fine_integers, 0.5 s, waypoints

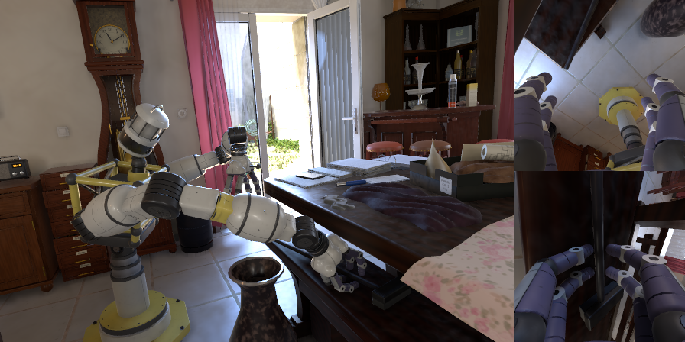R 1095 -447 38, 57 37 -73, 62 40 68, 26, tips 29 -25 235, 29 27 235, -29 27 235, -29 -25 234. L 674 -25 255, 0 0 -100, -46 -89 0, 202, tips 29 117 235, 29 -117 235, -29 -117 235, -29 117 235. Camera 781 -1579 706, -2 98 -19, 100 0 -9
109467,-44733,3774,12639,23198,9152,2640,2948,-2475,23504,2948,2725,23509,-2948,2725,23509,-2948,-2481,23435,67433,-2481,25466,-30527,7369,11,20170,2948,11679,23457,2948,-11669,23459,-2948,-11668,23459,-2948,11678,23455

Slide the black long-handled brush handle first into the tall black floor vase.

109675,-44574,3364,12593,23111,9219,0,2948,519,22330,2948,-1260,21872,-2948,-1311,21800,-2948,1294,21812,67452,-2455,25431,-30543,7367,16,20170,2948,11679,23457,2948,-11669,23459,-2948,-11668,23459,-2948,11678,23455
